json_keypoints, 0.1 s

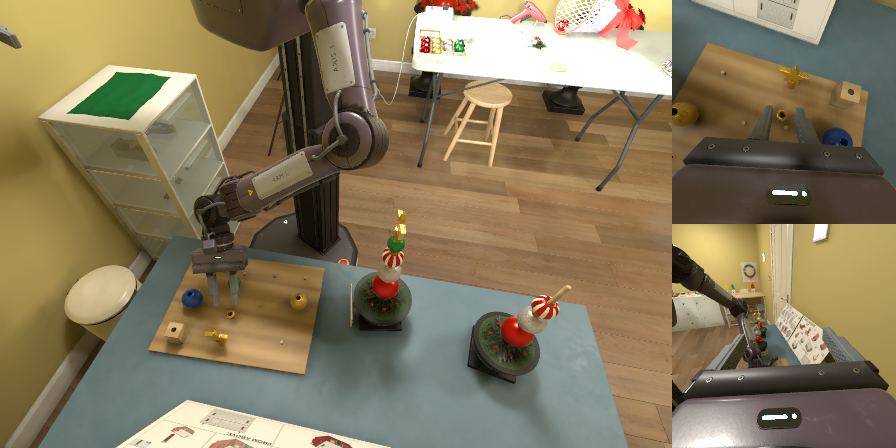R 529 -55 552, -17 98 -7, 98 17 10, 110. L 460 258 68, 46 47 -75, 71 -70 0, 32. Base. Camera 560 669 765, -49 -40 -78, -65 76 1
{"right": {"points": [548.9, -172.6, 560.4, 465.0, -65.9, 545.7, 592.4, -43.2, 558.2]}, "left": {"points": [404.4, 201.9, 157.9, 478.3, 240.1, 67.6, 441.3, 276.6, 67.7]}, "base": [0.0, 0.0, 0.000]}

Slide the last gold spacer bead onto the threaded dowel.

{"right": {"points": [548.8, -172.7, 560.3, 464.9, -66.1, 545.7, 592.2, -43.4, 558.3]}, "left": {"points": [406.1, 204.8, 151.2, 480.0, 243.0, 60.9, 443.0, 279.5, 61.0]}, "base": [0.0, -0.1, 0.000]}
